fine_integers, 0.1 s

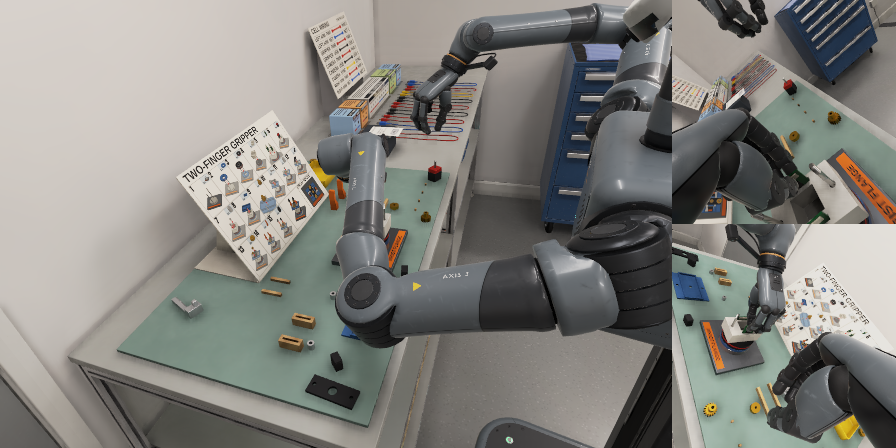R 477 -322 254, 0 0 -100, 71 71 0, 14, tips 17 32 124, 25 61 125, 6 62 125, -13 40 67. L 553 -114 133, 2 -11 -99, -7 99 -11, 0, tips 17 -38 123, 24 -55 124, 6 -54 124, -14 -42 57. Base. Camera 166 668 660, 45 -70 -55, -87 -48 -9
47720,-32166,25356,-11973,-29008,-29,1352,1675,3165,12401,2481,6145,12454,560,6189,12472,-1309,4009,6654,55266,-11375,13317,-1084,31215,-1774,0,1696,-3846,12289,2419,-5484,12441,560,-5400,12415,-1350,-4234,5697,0,0,0

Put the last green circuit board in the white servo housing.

47707,-32136,25379,-11956,-29015,-13,1369,1682,3142,12405,2448,6149,12459,560,6195,12469,-1316,4008,6664,55285,-11391,12301,-1049,31196,-1813,28,1800,-4685,12003,2414,-5059,12325,560,-5003,12238,-1327,-4154,5743,2,0,0
